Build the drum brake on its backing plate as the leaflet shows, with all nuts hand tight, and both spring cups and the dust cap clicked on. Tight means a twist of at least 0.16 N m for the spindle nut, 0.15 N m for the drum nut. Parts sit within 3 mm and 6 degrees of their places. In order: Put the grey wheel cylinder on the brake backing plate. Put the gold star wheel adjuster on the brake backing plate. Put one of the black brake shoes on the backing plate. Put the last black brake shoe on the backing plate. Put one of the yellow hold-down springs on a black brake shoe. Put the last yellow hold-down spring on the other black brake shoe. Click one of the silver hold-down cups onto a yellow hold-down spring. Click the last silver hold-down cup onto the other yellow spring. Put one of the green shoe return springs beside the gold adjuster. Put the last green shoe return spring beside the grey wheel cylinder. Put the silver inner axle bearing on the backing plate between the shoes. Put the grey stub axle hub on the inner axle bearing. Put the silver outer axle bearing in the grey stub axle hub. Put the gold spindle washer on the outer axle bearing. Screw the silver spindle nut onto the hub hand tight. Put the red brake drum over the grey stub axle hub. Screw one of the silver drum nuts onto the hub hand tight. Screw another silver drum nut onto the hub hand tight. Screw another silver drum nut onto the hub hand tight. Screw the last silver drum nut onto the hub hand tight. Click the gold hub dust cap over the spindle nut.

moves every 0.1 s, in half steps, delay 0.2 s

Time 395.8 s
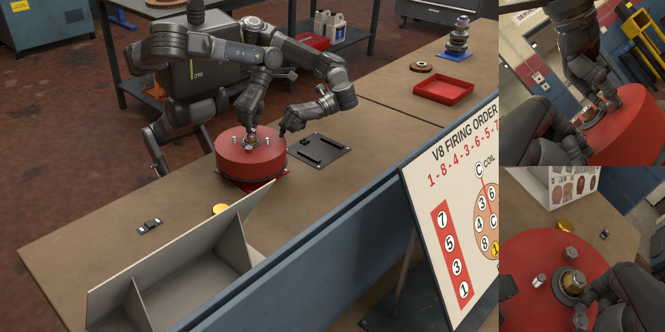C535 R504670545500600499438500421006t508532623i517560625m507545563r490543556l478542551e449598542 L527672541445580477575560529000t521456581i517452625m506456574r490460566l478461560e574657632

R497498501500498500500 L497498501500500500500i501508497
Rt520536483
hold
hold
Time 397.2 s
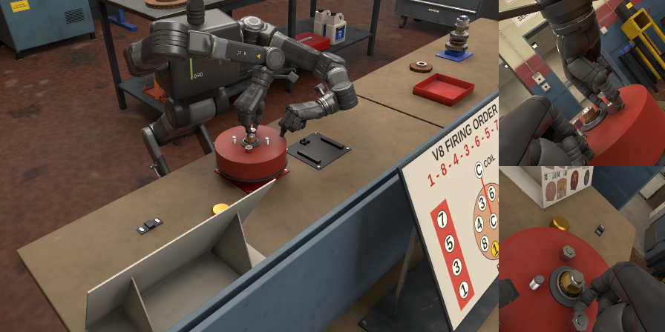C535 R503670545500600500435500424011t508528624i517562625m507545563r490543556l478542551e449598543 L526672541444580477574560529000t521456580i518455623m506456574r490460566l478461560e574657631

Rt504500501i497508501m500498508r501496505l500498504
Rt503501501i498507501m500498504r500498505l501499506
R496492499i499506501m500500502r500500504 Li500501500
R496484499t501501500i499506501m500501502r500501503l501500504
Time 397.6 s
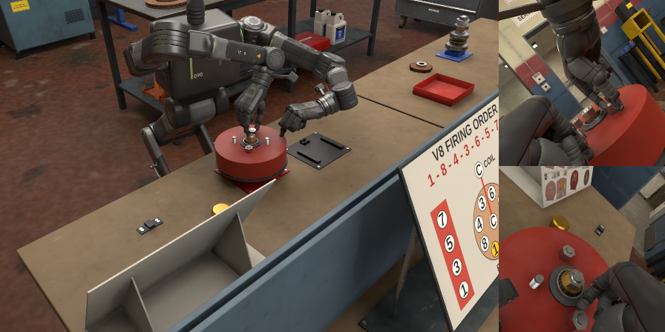C535 R504670545500600500435500424014t513525624i515567625m507542571r490540561l478540555e449598543 L526672541444580477574560529000t521456581i518454624m506456574r490460566l478461560e574657631

R496474499r500500502l500500502e497474514 Li499500500
R497468501i500497500m500501502e497468518
R499474502i501495500r500500501
Rr500500501
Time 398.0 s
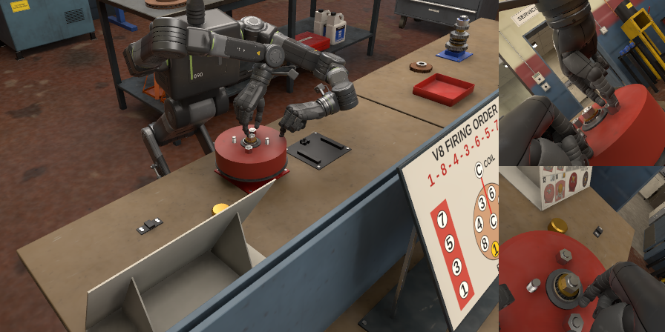C535 R503667545500600500435500424017t515526625i514573626m507543573r490541565l479539559e449596544 L526672541444580477574560529000t521456581i517453624m506456574r490460566l478461560e574657631

hold
hold
Li499500500
hold
hold
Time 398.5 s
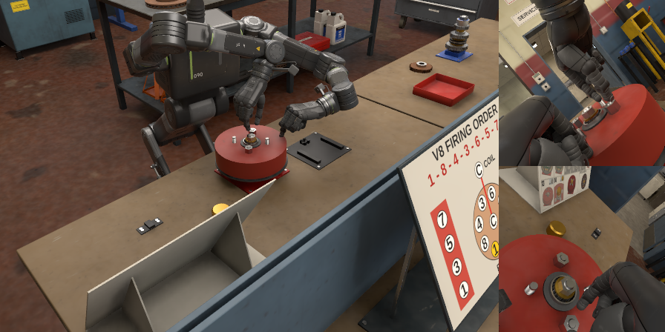C535 R504665545500600500435500424014t515526624i515568626m507544574r490540566l479539560e448593545 L527672541444580477574560529000t521456581i517453624m506456574r490460566l478461560e574657631

R496498500
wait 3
R497482503500494500500t500496500i500503500 L499476504503498499500i500499500
R497466507500486500500 L501454509505494498500
R499464513500476500500 L510440519512484498500
R499476519500466500500 L517450533519476497500
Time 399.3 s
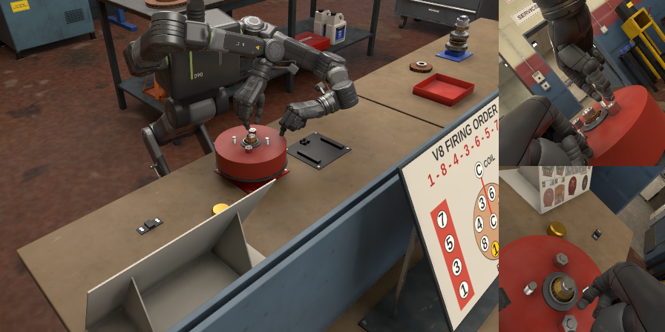C535 R503663545500600500437500422017t515525625i515569626m507544574r490540566l479539560e448593545 L527670541445580477574560530000t521456581i517453624m506456574r490460566l478461560e575657632

R500486522500460500500 L524464537523470496500i500498501e533458558
R500490522500458500500 L523476539524468494500
R500494522501460498500 L524484537524468494500
R500492522501458498500e481488499 L521484539523466496500
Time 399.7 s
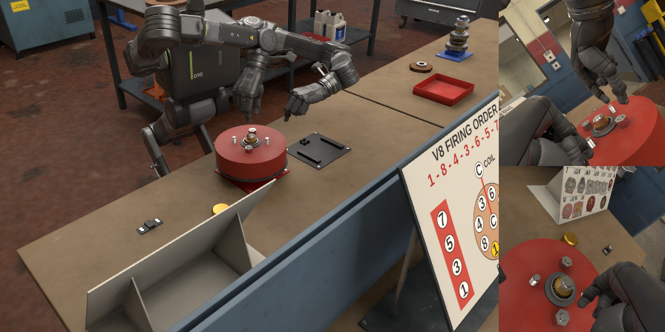C535 R504659549500600500457500410020t515523625i515571626m507544574r490540566l479539560e445589546 L531661547450584479569553549000t521456581i518453624m506456574r490460566l478461560e580649640

R500492522500458500500 L521484539521466496500
R500490522500458500500 L521482539522466494500
R500492522500460500500 L524484537522466494500
R501492520500460500500 L524482537520466493500
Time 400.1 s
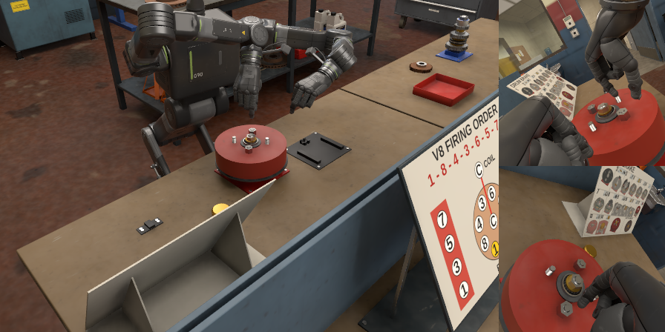C535 R504657553500600500484500401020t515523625i515571626m507544574r490540566l479539560e441587545 L536659555458589482556541571000t521456581i518452625m506456574r490460566l478461560e584641652

R501492520500458500500 L523482539518466492500
R500492522501458498500 L521482539517466494500
R500492522501460498500 L523484539517464494500
R500492522500460500500e477498493 L522484537518464492500
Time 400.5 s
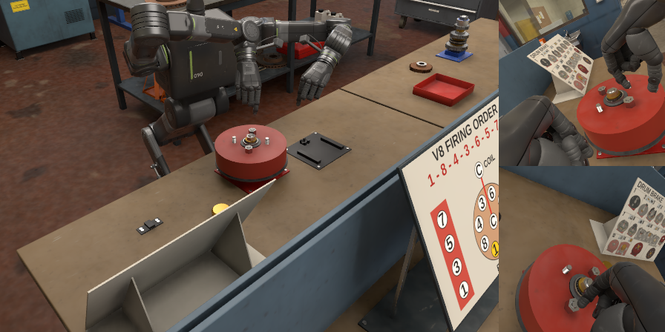C535 R505656557500600500513500401020t515523625i515571626m507544574r490540566l479539560e437587544 L542656563466593485539528588000t521456581i518452625m506456574r490460566l478461560e586634663

R500492522500460500500 L524484537516464491500
R500494522500458500500 L522484537516464491500e496470533
R500498522501458498500 L523482539516462491500
R501502520501458498500 L521482539514462491500
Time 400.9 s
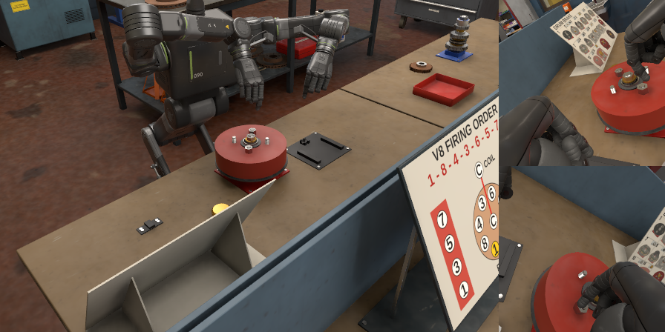C535 R506655561500600500540500408020t515523625i515571626m507544574r490540566l479539560e432587542 L547653570474596488516516597000t521456581i518452625m506456574r490460566l478461560e585629671

R500508522500458500500 L521484539513464490500
R500512522500460500500 L521484539513464490500
R500516522500460500500 L521484539513462490500
R501518520503460499500e483522483 L524484537511462489500
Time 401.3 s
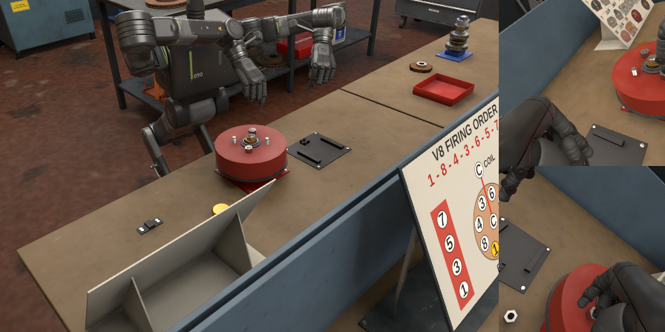C535 R506656565500600499565500424020t515523625i515571626m507544574r490540566l479539560e428590538 L552650578482598492492507599000t521456581i518452625m506456574r490460566l478461560e584624678

R501518520501458498500 L522484537511462489500
R500518522500458500500 L521482539511462489500
R500518522500458500500 L522484537509464488500
R500518522500458500500 L520484536507466488500
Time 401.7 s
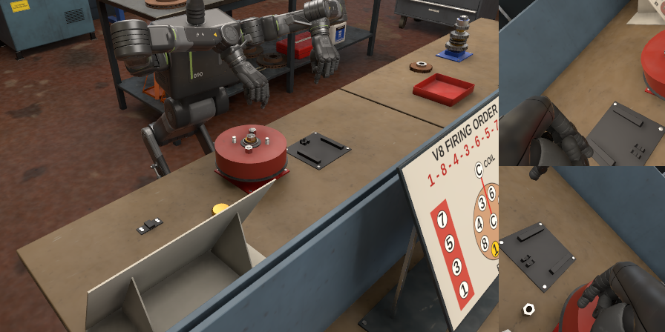C535 R507660569500600500584500445020t515523625i515571626m507544574r490540566l479539560e425594535 L558648586491599495466501594000t521456581i518452625m506456574r490460566l478461560e583622681

R500518522501460498500 L517488528506472490500
R500518522501460498500 L511490522505480493500
R501516520500460500500e492520488 L504494510503488497500
R501516520500458500500e495518491 L499496504501496498500
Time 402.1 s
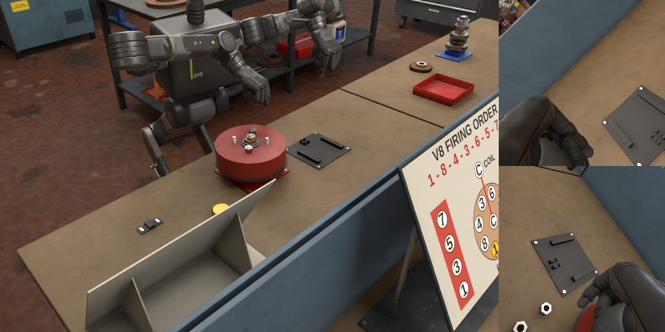C535 R507664574500600500596499471020t515523625i515571626m507544574r490540566l479539560e423600532 L562645592498600498446501584000t521456581i518452625m506456574r490460566l478461560e583620682

R500518522502458501500 L497498501501500498500
R500520522503458499500
R501524520501460498500
R501536520500462500500
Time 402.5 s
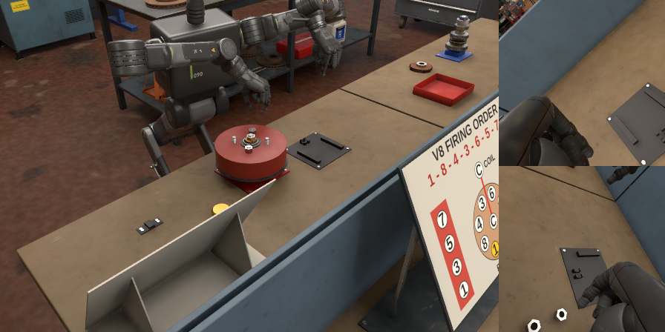C535 R508668578500600500600500500020t515523625i515571626m507544574r490540566l479539560e422604530 L563645593499600499443501582000t521456581i518452625m506456574r490460566l478461560e583619682

R500564517500468500500
R499588513500478500500e519554486
R498586506e519552490
R497562503501496498500e511540494
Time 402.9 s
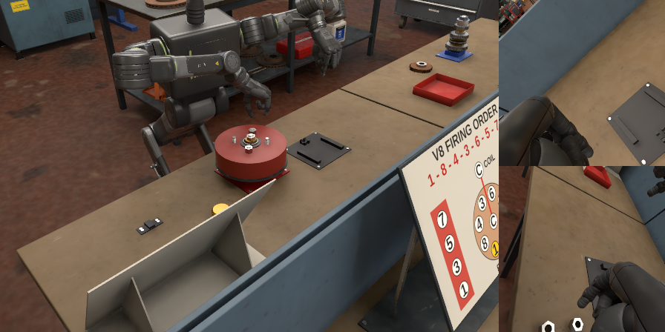C535 R509678581500600500597500524020t515523625i515571626m507544574r490540566l479539560e424611528 L563645593500600499443500582000t521456581i518452625m506456574r490460566l478461560e583619682

R497532501 L496496500
R496510500
hold
R497498501
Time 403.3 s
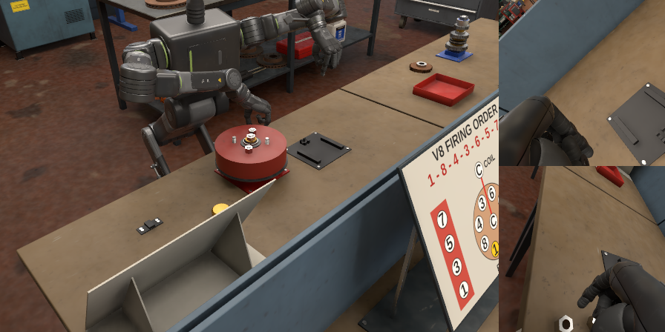C535 R509689582501600500596499527020t515523625i515571626m507544574r490540566l479539560e426620526 L563645593500600499443501582000t521456581i518452625m506456574r490460566l478461560e583619682

hold
hold
hold
L494496500
hold
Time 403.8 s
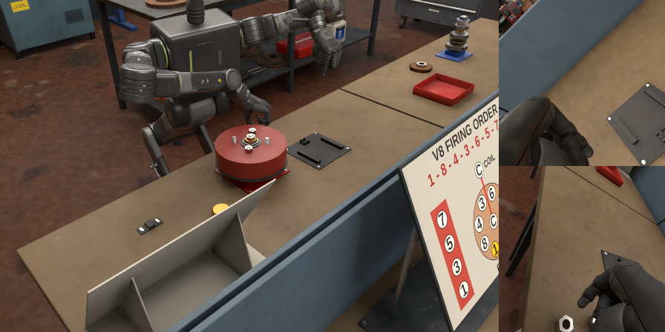C535 R509689582501600500596499527020t515523625i515571626m507544574r490540566l479539560e426620526 L563645593499600499443500582000t521456581i518452625m506456574r490460566l478461560e583619682

hold
hold
R497516501499500502500
R496534500
R496542500
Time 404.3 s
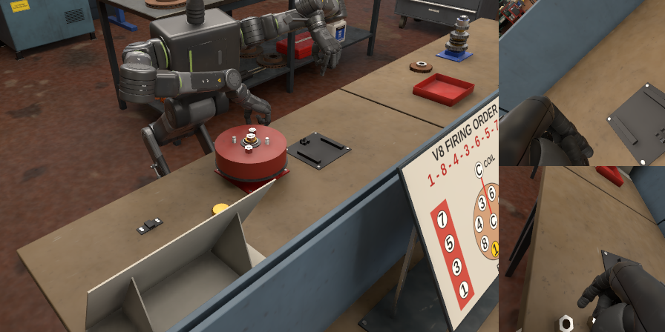C535 R509689582501600500596499527020t515523625i515571626m507544574r490540566l479539560e426620526 L563645593500600499443500582000t521456581i518452625m506456574r490460566l478461560e583619682

R496536499
R498522499
hold
hold
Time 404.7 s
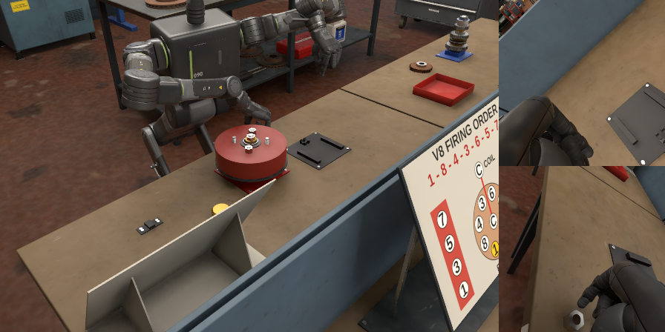C535 R508695582500600500596500527020t515523625i515571626m507544574r490540566l479539560e428625525 L563645593499600499443500582000t521456581i518452625m506456574r490460566l478461560e583619682

hold
R497498501t501506500i500494500
hold
Rt500506500i500493500
Rt500505500i501493500
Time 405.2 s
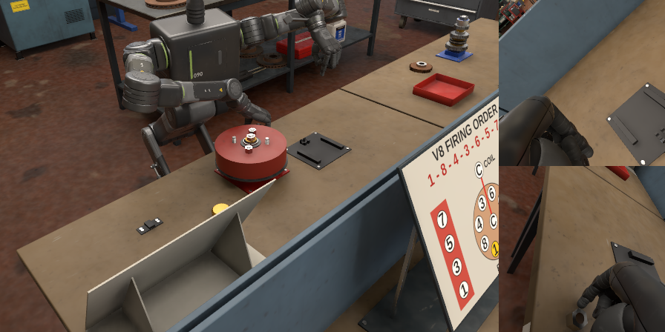C535 R509697582500600500596500527020t515523625i515571626m507544574r490540566l479539560e428626525 L563645593499600499443500582000t521456581i518452625m506456574r490460566l478461560e583619682

Rt500504500i501493500
Rt500500499i500497499
Rt500505499i500494498r500500499
Rt501510497i501490496m500500497r500500497l500500498
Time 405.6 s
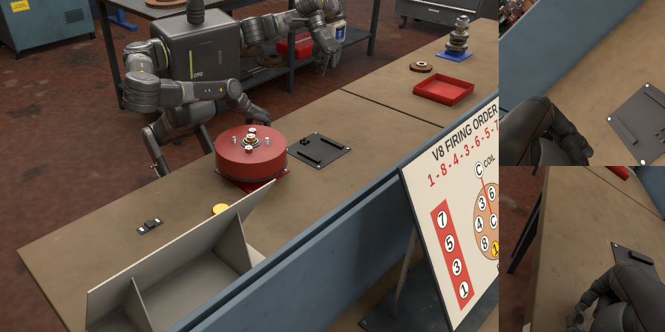C535 R509697582500600500596500527009t515529625i516563626m507544574r490540566l479539560e428626525 L563645593499600499443500582000t521456581i518452625m506456574r490460566l478461560e583619682

Rt501513496i502489496l501500497
Rm500500497r500500497
Rt501512497i502489497m500500497r500500497l501501498
Ri502488497m500500497r500500497l500500498
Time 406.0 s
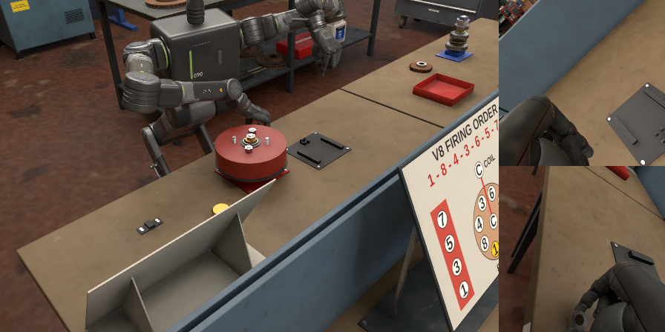C535 R508697582500600500596500527008t515530624i515561625m507544572r490540564l479539558e428626525 L563645593499600499443500582000t521456581i518452625m506456574r490460566l478461560e583619682

R497492501m500500497r500500497l500500498
R497482501
R497464501m500500497r500501497l500501498
R497448501
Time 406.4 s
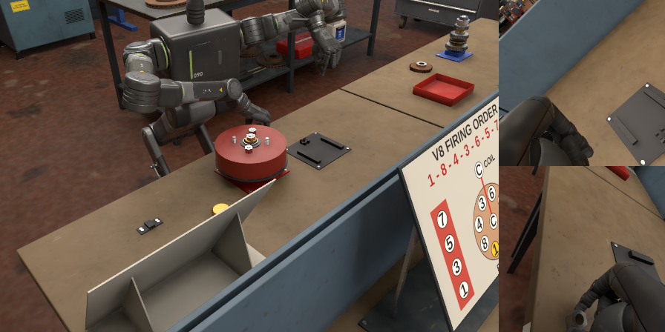C535 R508697582500600500596500527008t515530624i516561626m507544568r490540560l479540555e428626525 L563645593499600499443500582000t521456581i518452625m506456574r490460566l478461560e583619682

R498428495m500500497r500501498l500501498e488442508
R500408489498496499500
R502398473498490499500m500501498r499501498l500501498
R503402454500482500500
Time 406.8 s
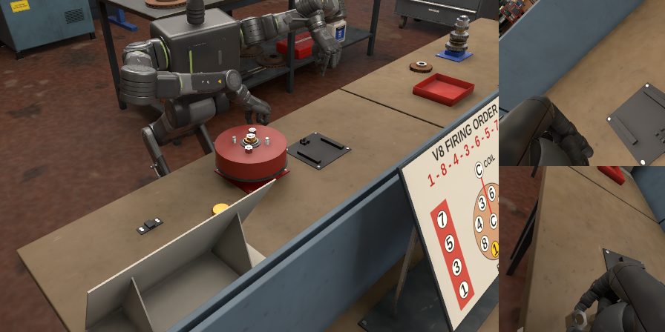C535 R508688581500600500596500527008t515530624i516561626m507544565r490541558l478541553e426619526 L563645593499600499443500582000t521456581i518452625m506456574r490460566l478461560e583619682

R503414432502474501500
R505426418502468501500 L496498499
R508438409502466501500
R508452404500464500500
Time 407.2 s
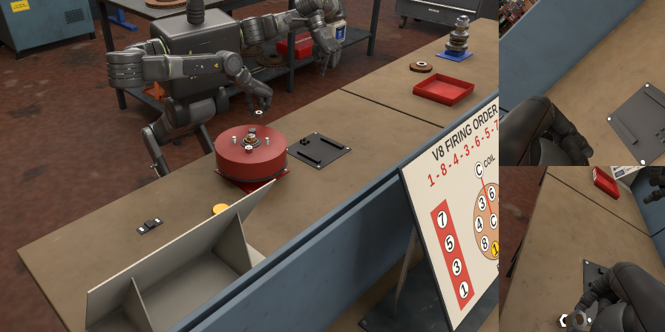C535 R509669573500600499593500537008t515530624i516561626m507545563r490542556l478542551e419611527 L562645593499600499443501582000t521456581i518452625m506456574r490460566l478461560e583619682

R510466400500460500500
R508480400500460500500
R508496400500460500500e539530498
R509508402498462499500e544524503
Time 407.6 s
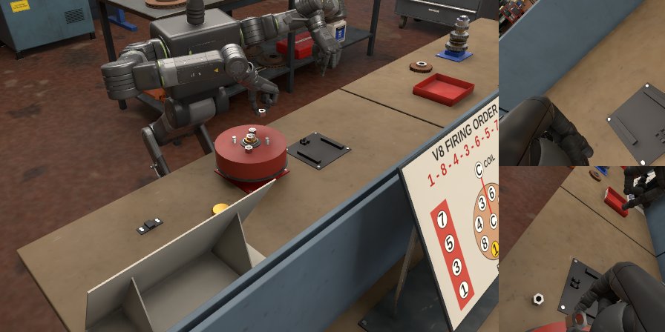C535 R512659554500600500581500558008t515530624i516561626m507545563r490542556l478542551e418618525 L562645593500600499443500582000t521456581i518452625m506456574r490460566l478461560e583619682

R507518419498470499500e542522504
R504528446497480501500e533518504
R500526474497488501500
R499514491
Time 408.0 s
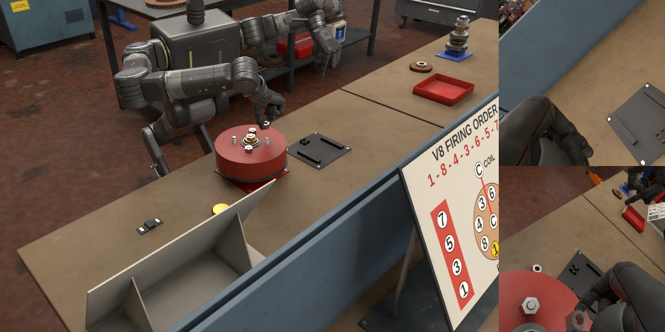C535 R514660535500600500564499577008t515530624i516561626m507545563r490542556l478542551e426623525 L563645593500600499443500582000t521456581i518452625m506456574r490460566l478461560e583619682

hold
hold
hold
hold
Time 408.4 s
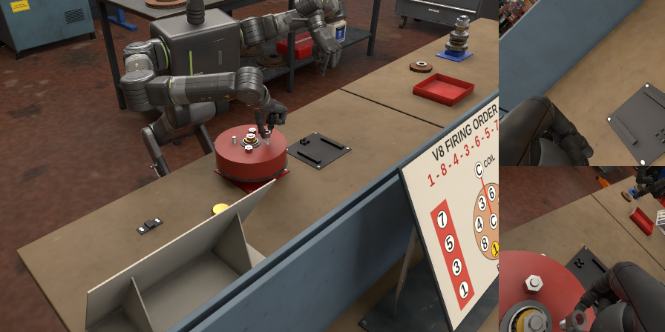C535 R514664531500600499560501580008t515530624i516561626m507545563r490542556l478542551e428625526 L562645593500600499443500582000t521456581i518452625m506456574r490460566l478461560e583619682

R497500501501500496500
R497504501
R497508501
R499510502t502512497r500501500
R499510502
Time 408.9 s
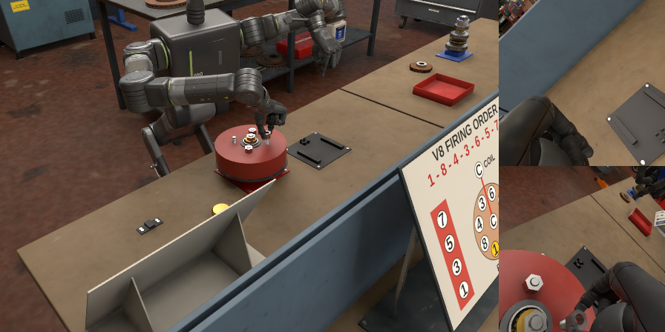C535 R514665531501600500560499580008t515530624i516561626m507545563r490542556l478542551e427626525 L562645593499600499443500582000t521456581i518452625m506456574r490460566l478461560e583619682

R497510501
R496510500
R496510500
R497510501
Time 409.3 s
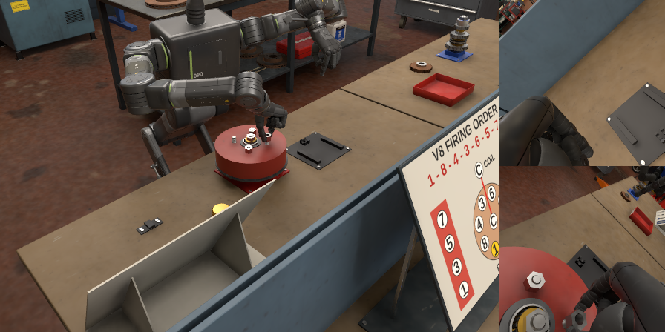C535 R514667531501600500560499580008t516530624i516561626m507545563r490543556l478542551e428627525 L562645593499600499443500582000t521456581i518452625m506456574r490460566l478461560e583619682

R497510501
hold
hold
R498502499
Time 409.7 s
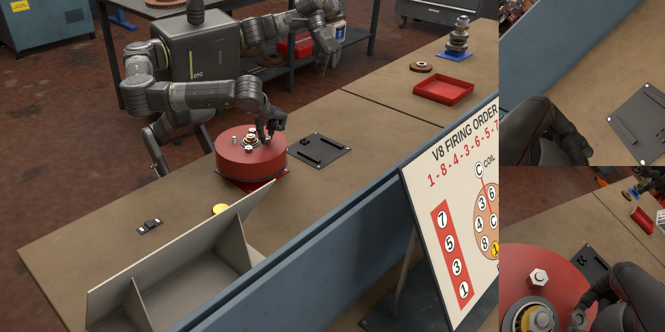C535 R514669531501600500560499580008t516530624i516561626m507545563r490543556l478542551e427629525 L562645593499600499443500582000t521456581i518452625m506456574r490460566l478461560e583619682

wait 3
R497502501500502500500
R497502501500508500500
R498502499500516500500
R498502499500522500500
R496502499500524500500
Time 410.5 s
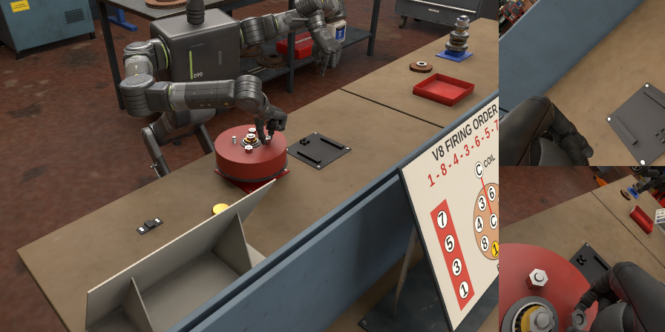C535 R514669531501600500561499579008t516530624i516561626m507545563r490543556l478542551e427629525 L562645593499600499443500582000t521456581i518452625m506456574r490460566l478461560e583619682

R496502499500526500500
R498502499500528500500
R496500499500530500500
R496500499500532500500
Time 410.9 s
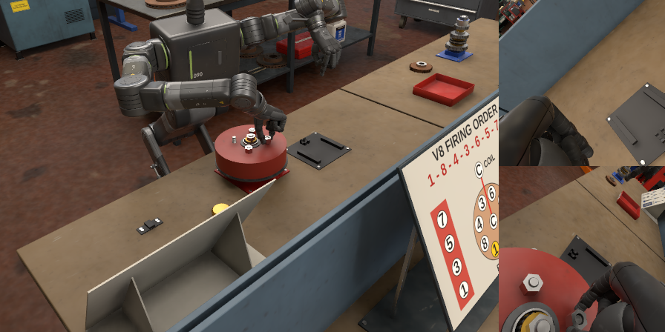C535 R514669531501600500573499569008t516530624i516561626m507545563r490543556l478542551e423628524 L562645593499600499443500582000t521456581i518452625m506456574r490460566l478461560e583619682

R496502499500530500500
R498502499500526500500
R496500499500524500500
R496500499500522500500
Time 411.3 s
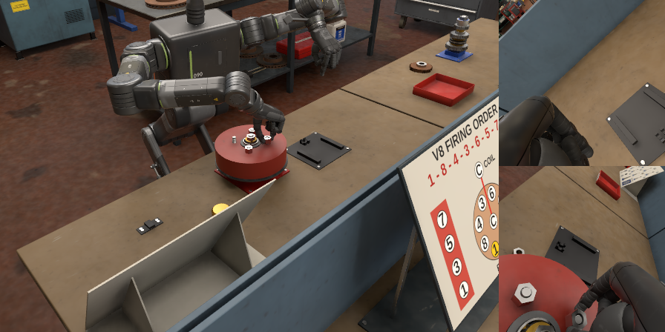C535 R514669531501600500585499552008t516530624i516561626m507545563r490543556l478542551e418627524 L562645593499600499443500582000t521456581i518452625m506456574r490460566l478461560e583619682

R498500499501516498500
hold
hold
hold
